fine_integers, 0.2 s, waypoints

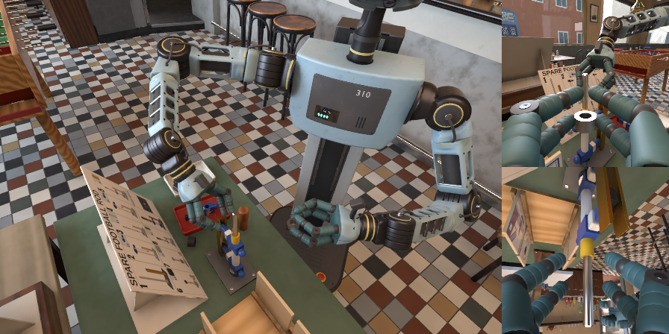R 480 -197 252, 12 69 -71, -99 17 0, 40, tips 18 -28 131, 19 28 131, -19 28 131, -19 -28 131. L 443 -17 304, 29 -96 0, -96 -29 0, 4, tips 19 11 129, 19 -9 128, -19 -18 131, -19 19 131. Base. Camera 844 24 847, -66 -26 -70, -40 92 3
47962,-19729,25167,-15894,18872,6539,4007,1824,-2809,13072,1857,2818,13122,-1857,2772,13121,-1857,-2794,13099,44259,-1683,30393,14239,-10578,14241,385,1904,1071,12916,1857,-934,12763,-1857,-1813,13074,-1857,1851,13075,0,0,0

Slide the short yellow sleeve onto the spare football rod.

47787,-25929,24737,-18638,17807,6859,4038,1824,-2825,13073,1857,2842,13123,-1857,2792,13120,-1857,-2839,13098,44330,-1701,30374,14156,-10583,14122,365,1901,1066,12919,1857,-857,12677,-1857,-906,12772,-1857,947,12775,1,1,-4
